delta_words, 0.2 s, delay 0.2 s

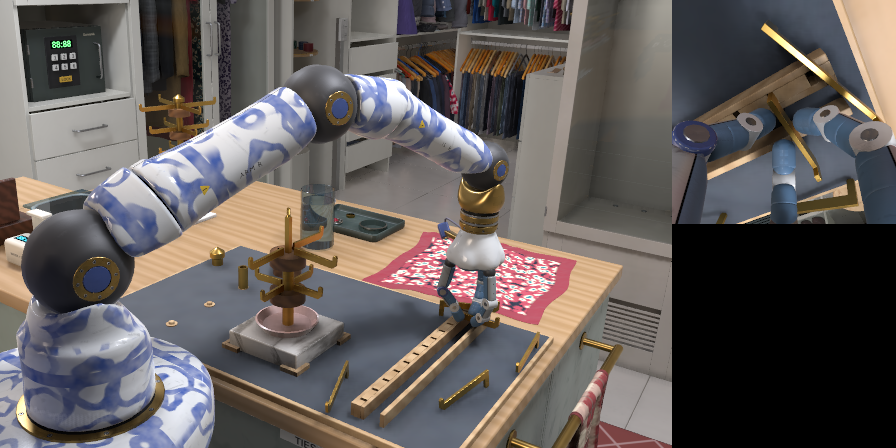R 236 524 1054, 0 100 0, 100 0 -7, 17, tips 0 -16 147, 14 8 147, -15 8 147. Base. Camera 572, 1 34 94, 100 -3 0

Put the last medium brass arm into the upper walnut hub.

R right 0 close 17t500510500i492495500m507497500 B500500500
